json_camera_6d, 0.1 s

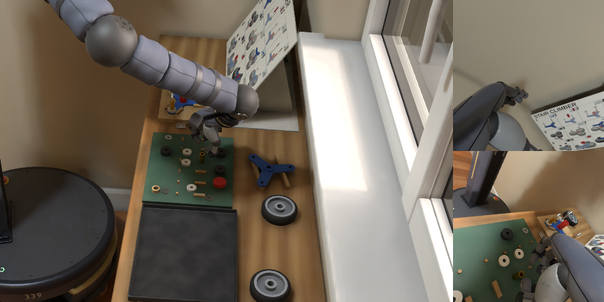R -54 -5 1607, -8 77 63, -56 -56 62, 13, tips 18 27 106, 18 66 107, 6 43 74, -10 41 66, -21 39 59. L 62 -646 1607, -8 78 63, -97 9 -24, 96, tips 15 12 123, 21 -106 124, 4 -106 125, -13 -107 122, -28 -104 102. Camera 1815, 8 -78 -63
{"right": {"position": [-0.054, -0.005, 1.607], "rotation": [-0.828, 0.302, -0.473, -0.555, -0.558, 0.617], "gripper": 0.013, "thumb": [0.018, 0.027, 0.106], "index": [0.018, 0.066, 0.107], "middle": [0.006, 0.043, 0.074], "ring": [-0.010, 0.041, 0.066], "little": [-0.021, 0.039, 0.059]}, "left": {"position": [0.062, -0.646, 1.607], "rotation": [0.242, 0.625, -0.742, -0.967, 0.093, -0.237], "gripper": 0.096, "thumb": [0.015, 0.012, 0.123], "index": [0.021, -0.106, 0.124], "middle": [0.004, -0.106, 0.125], "ring": [-0.013, -0.107, 0.122], "little": [-0.028, -0.104, 0.102]}}

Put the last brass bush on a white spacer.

{"right": {"position": [-0.054, -0.006, 1.608], "rotation": [-0.828, 0.301, -0.474, -0.556, -0.557, 0.617], "gripper": 0.013, "thumb": [0.018, 0.027, 0.106], "index": [0.018, 0.066, 0.107], "middle": [0.006, 0.044, 0.074], "ring": [-0.010, 0.041, 0.065], "little": [-0.021, 0.039, 0.059]}, "left": {"position": [0.062, -0.646, 1.607], "rotation": [0.242, 0.625, -0.742, -0.967, 0.093, -0.237], "gripper": 0.096, "thumb": [0.015, 0.012, 0.123], "index": [0.021, -0.106, 0.124], "middle": [0.004, -0.106, 0.125], "ring": [-0.013, -0.107, 0.122], "little": [-0.028, -0.104, 0.102]}}
